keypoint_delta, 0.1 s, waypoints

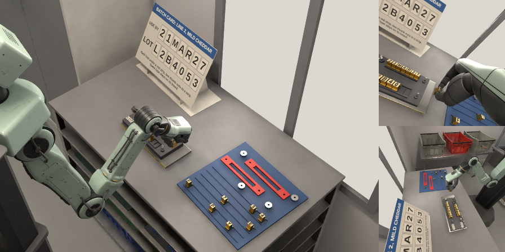R -61 1343 1170, -7 99 9, 82 1 57, 1, tips 20 42 148, 22 70 150, 8 54 76, -14 51 67. Camera 2249, 0 73 68, 100 0 0

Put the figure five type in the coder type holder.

R462504533507500500499500495t501512497i501490497m500500500r500500500
